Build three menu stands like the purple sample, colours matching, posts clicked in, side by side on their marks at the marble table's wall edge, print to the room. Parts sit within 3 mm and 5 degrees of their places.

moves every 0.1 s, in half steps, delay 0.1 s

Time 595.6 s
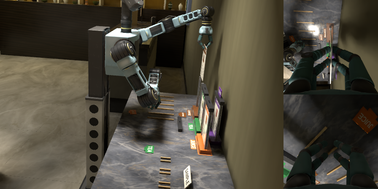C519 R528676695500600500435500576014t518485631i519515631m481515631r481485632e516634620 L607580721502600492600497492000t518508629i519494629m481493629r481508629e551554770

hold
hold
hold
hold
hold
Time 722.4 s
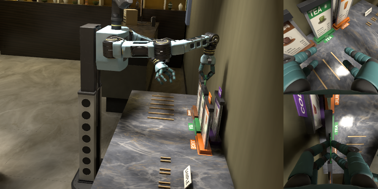C519 R600613659500600500401500512000t518493630i519507630m481507631r481493631e531570629 L551633694546571447424500435063t518540624i519460624m481460623r481540624e530596800

hold
Rt500510495
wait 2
R500504491502500501500
R503510483503500504500
R503516483
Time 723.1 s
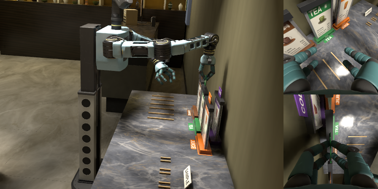C519 R600613659500600500401500512000t518493630i519507630m481507631r481493631e531570629 L551633694546571447424500435063t518540624i519460624m481460623r481540624e530596800

R500518488
R497514496
R497508498
hold
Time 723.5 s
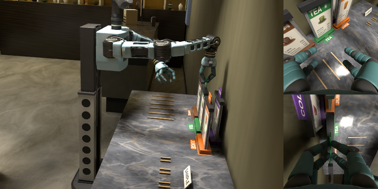C519 R601616657498600501401498512000t518493630i519506630m481507631r481493631e531571629 L551633694546571447424500435063t518540624i519460624m481460623r481540624e530596800

hold
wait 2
R497502501
R497506501
R497510501
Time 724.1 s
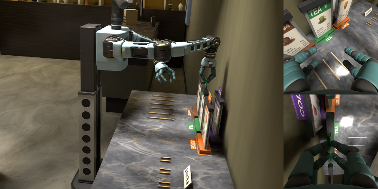C519 R601616657498600501401498512000t518493630i519506630m481507631r481493631e531571629 L551633694546571447424500435063t518540624i519460624m481460623r481540624e530596800

R496512500
R496512500
R497512498t500510496r500521488
R497510498
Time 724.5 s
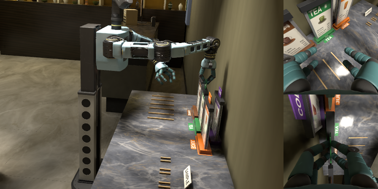C519 R601618657498600501401498512000t518493630i519506630m481507631r481493631e531572629 L551633694546571447424500435063t518540624i519460624m481460623r481540624e530596800

R497512498
R496512500
R497510501
R496498500
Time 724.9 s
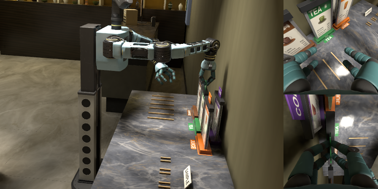C519 R601620657498600501401498512000t519493631i519506630m481507631r481493631e531573628 L551633694546571447424500435063t518540624i519460624m481460623r481540624e530596800

hold
R498498499
hold
hold
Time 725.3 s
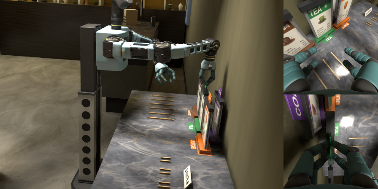C519 R601620657498600501401498512000t519493631i519506630m481507631r481493631e531573628 L551633694546571447424500435063t518540624i519460624m481460623r481540624e530596800

hold
Rt500509496i500485492m500483491r500518491
Rt500504499i500494497m500493497r500508497
Rt500499500i500501500m500501500r500499500
Rt500497500i500503500m500503500r500497500
Rt500495500i500504500m500504500r500495500
R497500501t500492500i500508500m500508500r500492500
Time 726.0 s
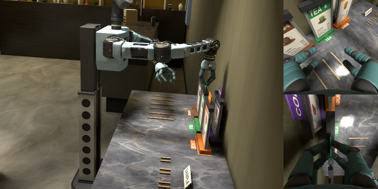C519 R601620657498600501401498512002t519490631i519509630m481509631r481491631e531573628 L551633694546571447424500435063t518540624i519460624m481460623r481540624e530596800

Rt500494500
Ri500505501m500505500
hold
R496492500
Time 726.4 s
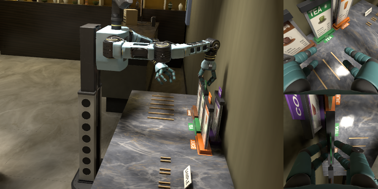C519 R601620657498600501401498512016t519484631i519516631m481516631r481484631e531573628 L551633694546571447424500435063t518540624i519460624m481460623r481540624e530596800

R496482500
R497466498
R497454498
R498456499
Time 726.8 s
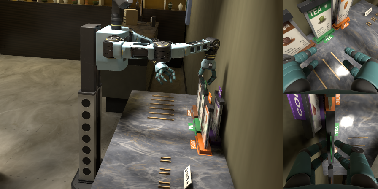C519 R601617657498600501401498512016t519484631i519516631m481516631r481484632e531571629 L551633694546571447424500435063t518540624i519460624m481460623r481540624e530596800

R497468501
R497482501
hold
hold
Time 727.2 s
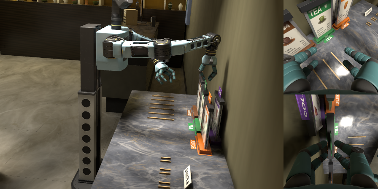C519 R601612657498600501401498512016t519484631i519516631m481516631r481484632e531569630 L551633694546571447424500435063t518540624i519460624m481460623r481540624e530596800

R497498498
hold
hold
hold
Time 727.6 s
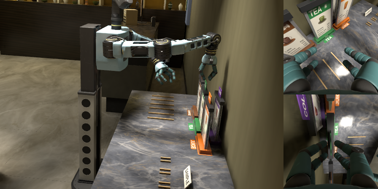C519 R601612657498600501401498512016t519484631i519516631m481516631r481484632e531569630 L551633694546571447424500435063t518540624i519460624m481460623r481540624e530596800

hold
hold
R477484503496494500500t500497500i500503500m500503500r500497500
R458468506491488500500t500485500i500515500m500515500r500485500
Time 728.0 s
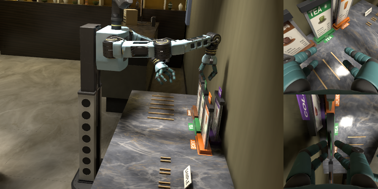C519 R601612657498600501401498512017t519484631i519516631m481516631r481484632e531569629 L551633694546571447424500435063t518540624i519460624m481460623r481540624e530596800

R423454510489486499500t500479500i500521500m500521500r500479500
R396448510491488500500e474486424
R372450511496494500500r500489499e459476406
R361454511502502501500e450460405
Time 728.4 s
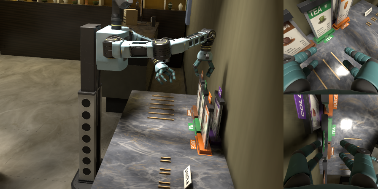C519 R590605659500600496400500505054t519464631i519535632m481535632r481465632e527567618 L551633694546571446424500435063t518540624i519460624m481460623r481540624e530596800

R369464509507510504500e450466417
R391474505513514505500e458480435
R429484504
R462492502
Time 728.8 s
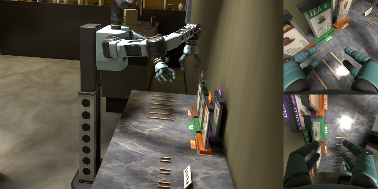C519 R571600660500600499400500509059t519462631i519537631m481537631r481462631e520563606 L551633694546571446424500435063t518540624i519460624m481460623r481540624e530596800

hold
hold
hold
hold
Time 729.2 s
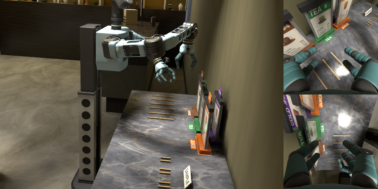C519 R569599661498600501401498511059t519462631i519537631m481537631r481462631e519563605 L551633694546571447424500435063t518540624i519460624m481460623r481540624e530596800

hold
hold
hold
hold
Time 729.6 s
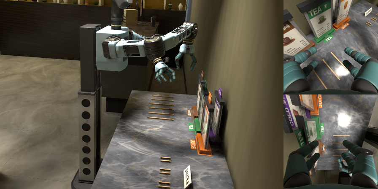C519 R569599661498600502401498511059t519462631i519537631m481537631r481462631e519563605 L551633694546571447424500435063t518540624i519460624m481460623r481540624e530596800

hold
hold
hold
hold
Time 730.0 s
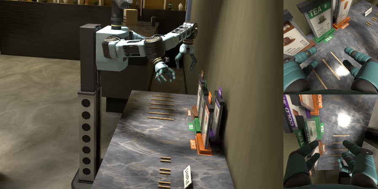C519 R569599661498600502401498511059t519462631i519537631m481537631r481462631e519563605 L551633694546571447424500435063t518540624i519460624m481460623r481540624e530596800

done
